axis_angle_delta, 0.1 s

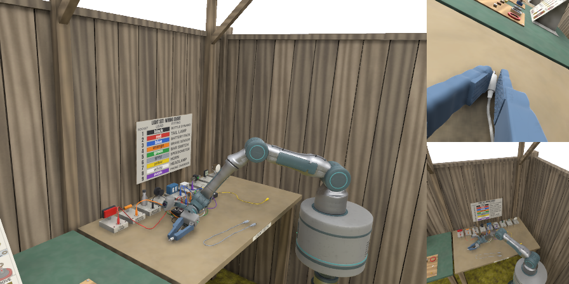R 605 548 860, 2 93 -37, 99 3 12, 10. Base. Camera -178 1619 1619, 47 -85 -23, -87 -49 5

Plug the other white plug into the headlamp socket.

position: -0.1 0.0 0.4; rotation: 0.25 0.12 -0.96 0.1; gripper: 0.9
